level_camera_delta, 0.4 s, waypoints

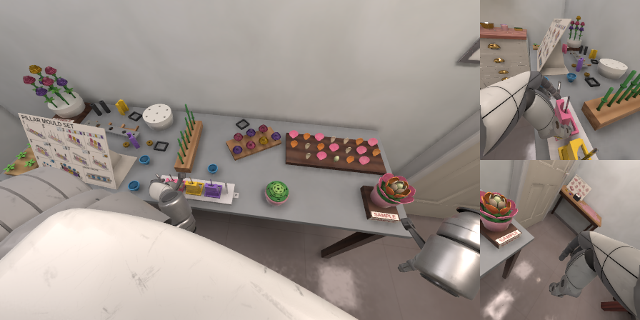R 465 583 57, 0 100 0, 100 0 4, 36, tips 13 15 134, 16 86 136, 7 47 80, -11 43 71. L -281 704 371, 9 77 63, 99 1 -16, 42, tips 12 -10 134, 16 -88 136, 7 -47 73, -11 -44 64. Base. Head 28 56. Camera 784, 0 83 56, 100 0 0

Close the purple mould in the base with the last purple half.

R500500500t500499500i500501500m500500500r500500500 L500500500500500500498t501497500i500499500m500500507r500501506 B500500500
